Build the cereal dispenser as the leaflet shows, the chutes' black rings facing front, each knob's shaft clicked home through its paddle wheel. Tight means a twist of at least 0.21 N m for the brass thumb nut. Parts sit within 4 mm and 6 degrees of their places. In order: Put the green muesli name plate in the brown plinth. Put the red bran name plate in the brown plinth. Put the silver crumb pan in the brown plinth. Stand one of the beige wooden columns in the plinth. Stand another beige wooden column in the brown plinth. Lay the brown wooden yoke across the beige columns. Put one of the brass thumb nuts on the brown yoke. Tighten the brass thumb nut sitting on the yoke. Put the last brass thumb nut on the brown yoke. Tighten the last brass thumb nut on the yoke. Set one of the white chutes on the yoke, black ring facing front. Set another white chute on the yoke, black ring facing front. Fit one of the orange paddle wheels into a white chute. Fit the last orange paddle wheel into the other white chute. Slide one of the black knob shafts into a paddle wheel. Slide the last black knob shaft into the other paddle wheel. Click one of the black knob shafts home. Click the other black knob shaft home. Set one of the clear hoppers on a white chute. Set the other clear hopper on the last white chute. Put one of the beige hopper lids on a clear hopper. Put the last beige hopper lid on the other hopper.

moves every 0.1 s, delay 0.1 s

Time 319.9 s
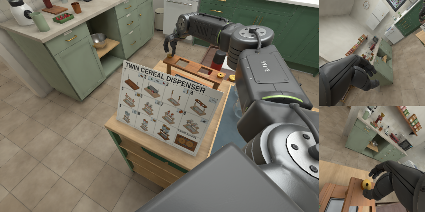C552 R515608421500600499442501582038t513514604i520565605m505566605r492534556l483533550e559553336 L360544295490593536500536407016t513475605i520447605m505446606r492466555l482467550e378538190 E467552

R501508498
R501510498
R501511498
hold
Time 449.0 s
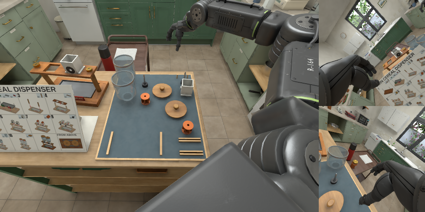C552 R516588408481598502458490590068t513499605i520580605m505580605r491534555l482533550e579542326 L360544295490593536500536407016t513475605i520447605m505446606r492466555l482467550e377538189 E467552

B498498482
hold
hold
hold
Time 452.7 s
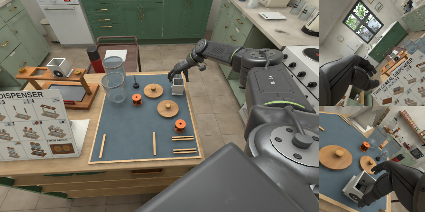C552 R527635396500600499400500507080t513493604i520586605m505585605r491534555l482533550e570565331 L360544295490593536500536407016t513475605i520447605m505446606r492466555l482467550e378538189 E467552

R501512498
hold
R500502499
hold
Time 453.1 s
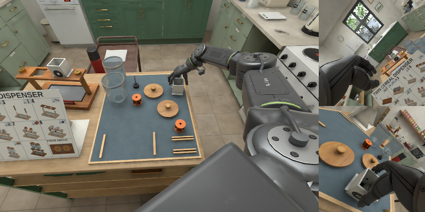C552 R527638396500600500400500507080t513493604i520586605m505585605r491534555l482533550e569567331 L360544295490593536500536407016t513475605i520447605m505446606r492466555l482467550e378538189 E467552

hold
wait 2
Rt500503500i500497500m500497500
Rt500505500i500495500m500495500
Rt500505500i500495500m500495500
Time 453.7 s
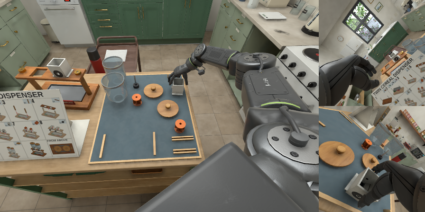C552 R527638396500600500400500507075t513495605i520583605m505584605r491534555l482533550e568567331 L360544295490593536500536407016t513475605i520447605m505446606r492466555l482467550e378538189 E467552

Rt500504500i500496500m500495500
Rt500505500i500495500m500495500
Rm500495500
Rt500504500i500496500m500495500
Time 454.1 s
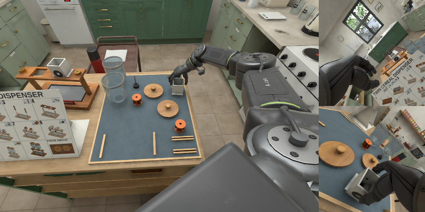C552 R527638396500600500400500507063t513501605i520577605m505577605r491534555l482533550e568567331 L360544295490593536500536407016t513475605i520447605m505446606r492466555l482467550e378538189 E467552

Rt500504500i500495500m500495500
Rt500504500m500495500
Rt500501500i500501500m500499500
Rt500512500i500496500m500495499r500500499l501500499
Rt501524498i499489500m500490499r500500497l501500498
Rt502532495i499484499m500485497
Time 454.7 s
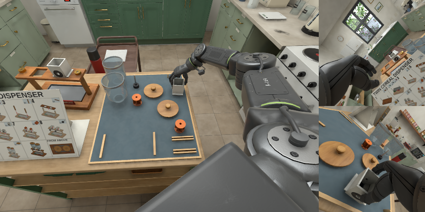C552 R527638396500600500400500507056t513505605i520573605m505573605r491534554l482533549e569567331 L360544295490593536500536407016t513475605i520447605m505446606r492466555l482467550e378538189 E467552

Rl501500498
Rt502531494i499484498m500483497r500500498l500500498
Rr500500498
Rr500500498l500500498
hold
Rt502532494m499484497r500501498l501501498
hold
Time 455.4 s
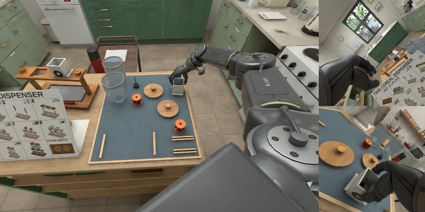C552 R527638396500600500400500507054t513506605i520572605m505572605r492534549l482534544e568567331 L360544295490593536500536407016t513475605i520447605m505446606r492466555l482467550e378538189 E467552

hold
Rr500501498l500501499
R500498499
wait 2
R499486498501501500500e506489500
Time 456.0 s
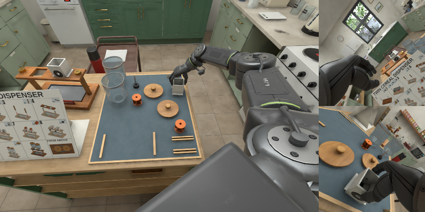C552 R527638396500600500400500507054t513506605i520572605m505572605r492535547l482535543e568567331 L360544295490593536500536407016t513475605i520447605m505446606r492466555l482467550e378538189 E467552

R497473496501503500500
R491462492500509500500
R486457487500515500500
R481455484500520500500
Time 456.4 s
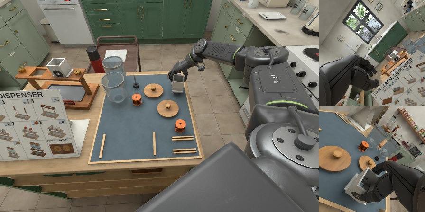C552 R524628394501600500401501515054t513506605i520572605m505572605r492535547l482535543e575560329 L360544295490593536500536407016t513475605i520447605m505446606r492466555l482467550e378538189 E467552

R478455483500522501500
R477456482500523501500
R476457482500523501500
R476457483500523501500e511478493 Le500500501
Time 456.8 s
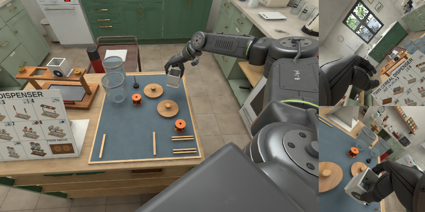C552 R517615390502600500408501539054t513506605i520572605m505572605r492535547l482535543e583552325 L360544295490593536500536407016t513475605i520447605m505446606r492466555l482467550e378538190 E467552

R477457483500524501500
R478457483500524501500
R478457482500524501500
R477457483500524501500
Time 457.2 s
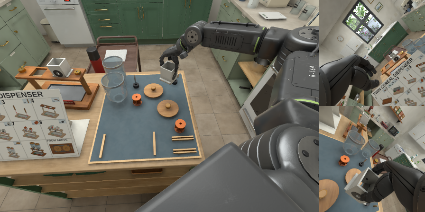C552 R510601385501600500421501561054t513506605i520572605m505572605r492535547l482535543e585546324 L360544295490593536500536407016t513475605i520447605m505446606r492466555l482467550e378538190 E467552

R477457483500524501500
R477457483500524501500
R479459484500523501500
R485470488500517501500
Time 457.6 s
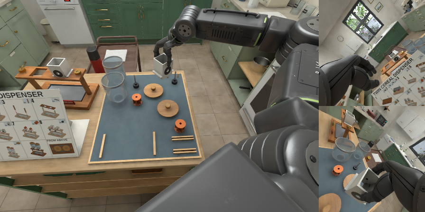C552 R502588380501600500439500579054t513506605i520572605m505572605r492535547l482535543e583542325 L360544295490593536500536407016t513475605i520447605m505446606r492466555l482467550e378538190 E467552

R492483493
R497492497500504500500
hold
hold
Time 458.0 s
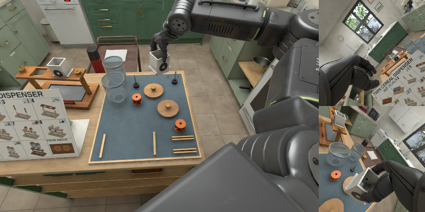C552 R500584378500600500446500584054t513506605i520572605m505572605r492535547l482535543e582540326 L360544295490593536500536407016t513475605i520447605m505446606r492466555l482467550e378538190 E467552

R501499499
hold
hold
hold
R501500498t501532494i499484499r500501499l500500499
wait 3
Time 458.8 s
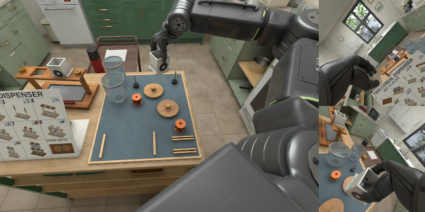C552 R500584378500600500446500584054t513506605i520572605m505572605r492536547l482535543e582540326 L360544295490593536500536407016t513475605i520447605m505446606r492466555l482467550e378538190 E467552

hold
B504505503
B510513508
B516522514
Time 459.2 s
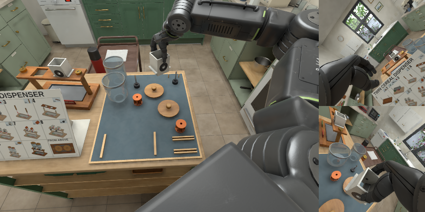C552 R500584378500600500446500584054t512506605i520572605m505572605r492536547l482535542e579540326 L360543296490593536500536407016t513475605i520447605m505446606r492466555l482467550e375538190 E467552

B522531519
B528539523
B532545527
B535549530
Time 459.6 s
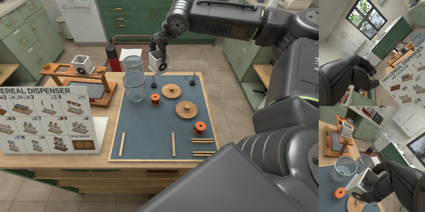C552 R500584378500600500446500584054t512506605i520572605m505572605r492536547l482535542e581540326 L360544295490593536500536407016t513475605i520447605m505446606r492466555l482467550e377538190 E467552

B537552531
B538553532
B537552532
B535550530
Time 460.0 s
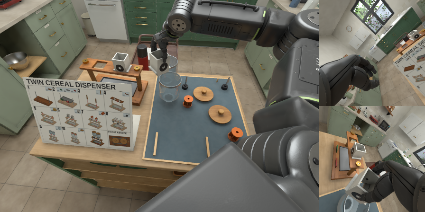C552 R500584378500600500446500584054t512506605i520572605m505572605r492536547l482535542e582540325 L360544295490593536500536407016t513475605i520447605m505446606r492466555l482467550e378538189 E467552

B532546527
B529540524
B524533521
B518525516
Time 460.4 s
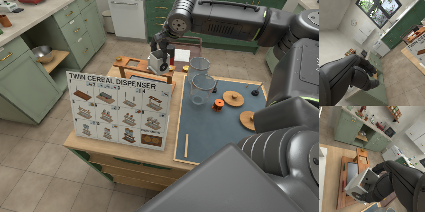C552 R501584378501600500446500584054t512506605i520572605m505572605r492536547l482535542e584540325 L361544295491593536500536407016t513475605i520447605m505446606r492466555l482467550e380538189 E468552

B511516510
B505506504
hold
hold
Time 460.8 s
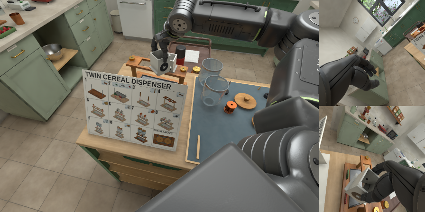C552 R501584378501600500446500584054t512506605i520572605m505572605r492536547l482535542e583540325 L361544295491593536500536407016t513475605i520447605m505446606r492466555l482467550e379538190 E468552

hold
hold
hold
hold
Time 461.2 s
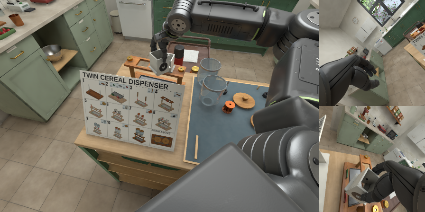C552 R500584378500600500446500584054t512506605i520572605m505572605r492536547l482535542e582540326 L360544295490593536500536407016t513475605i520447605m505446606r492466555l482467550e378538190 E467552

hold
hold
hold
hold
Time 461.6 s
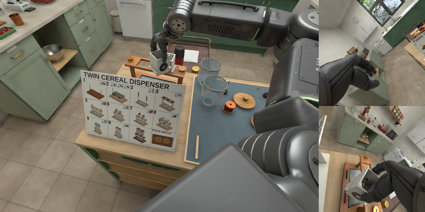C552 R500584378500600500446500584054t512506605i520572605m505572605r492536547l482535542e581540326 L360544295490593536500536407016t513475605i520447605m505446606r492466555l482467550e378538190 E467552

Rt503532494
hold
hold
R497486513500507499500
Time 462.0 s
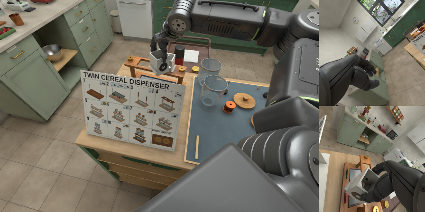C552 R500584378500600500446500584054t513506605i520572605m505572605r492536547l482535542e582540326 L360544295490593536500536407016t513475605i520447605m505446606r492466555l482467550e378538190 E467552

R492475527499514499500
R488469538499520499500
R485472540499522499500
R483480540500523499500
